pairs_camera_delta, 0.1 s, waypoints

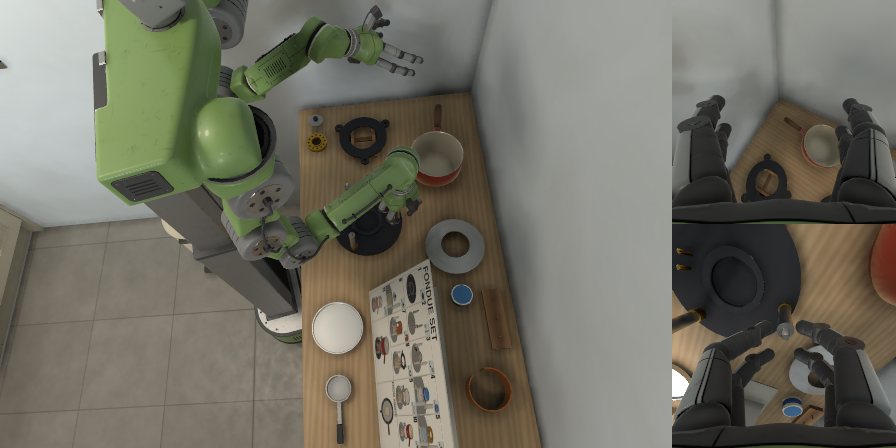R 180 -36 1279, 12 39 91, 85 -52 11, 25, tips 19 -20 147, 18 21 147, -18 20 147, -18 -20 147. L 153 -440 1127, 78 -17 61, 48 78 -40, 126, tips 18 74 147, 18 -74 147, -18 -74 147, -18 74 147. Base. Camera 2040, -11 -39 -91

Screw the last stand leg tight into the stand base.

R: position x=+10 y=-13 z=+4 rotation rx=-6.2 ry=-21.0 rz=-49.1 grip=-1 thumb thumb_x=+0 thumb_y=+0 thumb_z=+0 index index_x=+0 index_y=+0 index_z=+0 middle middle_x=+0 middle_y=+0 middle_z=+0 ring ring_x=+0 ring_y=+0 ring_z=+0 | L: position x=+0 y=+0 z=+0 rotation rx=-0.1 ry=+0.4 rz=+0.2 index index_x=+0 index_y=+0 index_z=+0 | base forward=-1 left=+0 turn_left=+0.0
